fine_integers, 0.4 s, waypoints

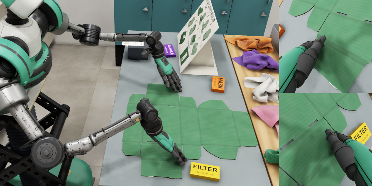R 554 -222 820, -30 -14 -95, 93 17 -32, 31, tips 55 104 74, 27 144 97, 3 156 99, -17 141 102, -40 123 85. L 559 254 817, -26 11 -96, -87 42 28, 29, tips 56 -104 74, 26 -141 100, 4 -156 99, -18 -145 98, -40 -123 85. Base. Camera 528 -1044 1719, -4 80 -60, 100 6 2
55446,-22203,82049,-18873,-22880,4496,3115,5539,10366,7432,2665,14380,9696,314,15582,9933,-1687,14128,10208,-3979,12258,8550,55877,25376,81746,15786,-25037,-3504,2934,5571,-10406,7419,2616,-14094,10023,363,-15586,9930,-1780,-14511,9751,-3963,-12338,8499,0,0,0

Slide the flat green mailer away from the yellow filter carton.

51583,-21488,81799,-18756,-22844,4605,2856,5600,10360,7431,2661,14381,9595,639,15092,10529,-1797,14554,9680,-3995,12234,8582,51516,25572,81596,15868,-24931,-3666,2740,5606,-10364,7411,2714,-14396,9521,448,-15152,10337,-1790,-14522,9737,-3978,-12431,8368,-9,14,2
